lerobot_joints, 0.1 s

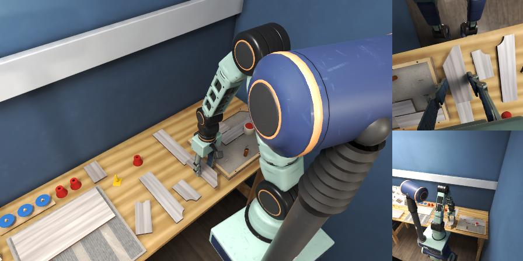R joints -3 24 -4 136 5 20 -15, 362 -4 78, 1 0 -100, -16 99 0, 56. Torso joints 402. Base. Camera -151 418 975, 56 -41 -72, -56 -83 4
{"j1.pos": -2.6, "j2.pos": 23.5, "j3.pos": -3.7, "j4.pos": 135.9, "j5.pos": 4.7, "j6.pos": 20.3, "j7.pos": -14.6, "grip.pos": 41, "t1.pos": 402.3, "forward.pos": 0.0, "left.pos": 0.0, "turn_left.pos": 0.0}

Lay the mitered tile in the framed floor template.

{"j1.pos": 2.0, "j2.pos": 20.6, "j3.pos": -4.3, "j4.pos": 132.1, "j5.pos": 3.8, "j6.pos": 27.1, "j7.pos": -26.8, "grip.pos": 34, "t1.pos": 402.4, "forward.pos": 0.0, "left.pos": 0.0, "turn_left.pos": 0.0}
